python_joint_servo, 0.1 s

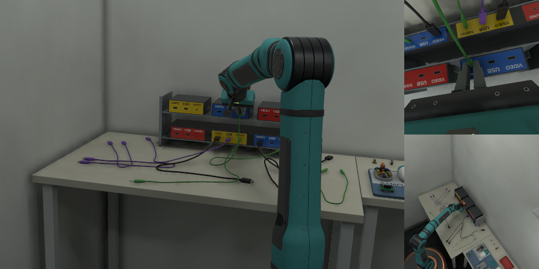R joints -25 2 105 -38 33 50, 778 249 171, 75 -2 -66, 2 100 -1, 9. Camera -1082 1 565, 95 20 -25, 21 -98 4
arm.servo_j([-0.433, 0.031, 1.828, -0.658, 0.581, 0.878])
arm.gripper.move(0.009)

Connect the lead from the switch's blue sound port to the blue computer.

arm.servo_j([-0.426, 0.046, 1.814, -0.660, 0.573, 0.876])
arm.gripper.move(0.000)
